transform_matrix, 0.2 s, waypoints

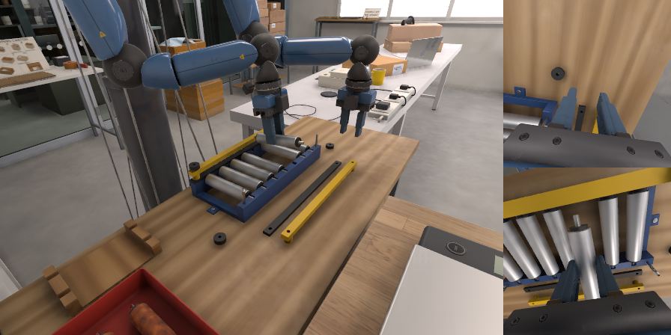R 383 86 106, 16 -1 -99, 3 100 -1, 30. L 520 289 85, 0 0 -100, 100 -2 0, 34. Base. Camera 766 -497 435, -54 66 -52, 79 61 -4
right matrix: -0.987 0.028 0.161 0.383 0.027 1.000 -0.010 0.086 -0.161 -0.005 -0.987 0.106; gripper: 0.030
left matrix: 0.018 1.000 0.001 0.520 1.000 -0.018 -0.003 0.289 -0.003 0.001 -1.000 0.085; gripper: 0.034
base: 0.000 0.000 0.000

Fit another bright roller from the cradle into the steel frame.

right matrix: -0.987 0.016 0.162 0.379 0.016 1.000 -0.002 0.090 -0.162 0.001 -0.987 0.075; gripper: 0.019
